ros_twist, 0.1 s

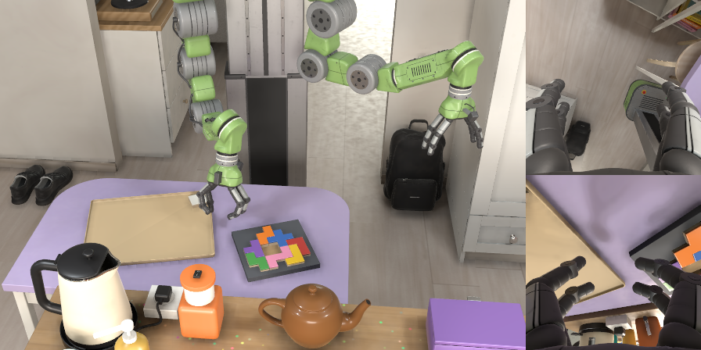R 472 -118 63, 28 -12 -95, 41 91 1, 64, tips 18 -44 146, 18 35 137, -18 34 134, -18 -35 136. L 348 527 204, 8 -1 -100, 25 -97 3, 126, tips 18 74 147, 18 -74 147, -18 -74 147, -18 74 147. Base. Camera 1949 56 1219, -82 -3 -57, -2 100 -3

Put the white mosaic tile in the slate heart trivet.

right_twist: {linear: {x: -0.168, y: -0.126, z: 0.005}, angular: {x: -0.04, y: -0.04, z: -1.07}}
right_gripper: {position: 0.054}
right_thumb: {thumb_x: 0.000, thumb_y: 0.028, thumb_z: -0.037}
right_index: {index_x: 0.000, index_y: -0.010, index_z: -0.016}
right_middle: {middle_x: 0.000, middle_y: 0.000, middle_z: 0.000}
right_ring: {ring_x: 0.000, ring_y: 0.010, ring_z: -0.016}
left_twist: {linear: {x: 0.000, y: 0.000, z: 0.000}, angular: {x: 0.00, y: 0.00, z: 0.00}}
left_gripper: {position: 0.126}
left_thumb: {thumb_x: 0.000, thumb_y: 0.000, thumb_z: 0.000}
left_index: {index_x: 0.000, index_y: 0.000, index_z: 0.000}
left_middle: {middle_x: 0.000, middle_y: 0.000, middle_z: 0.000}
left_ring: {ring_x: 0.000, ring_y: 0.000, ring_z: 0.000}
cmd_vel: {linear: {x: 0.000, y: 0.000}, angular: {z: 0.00}}
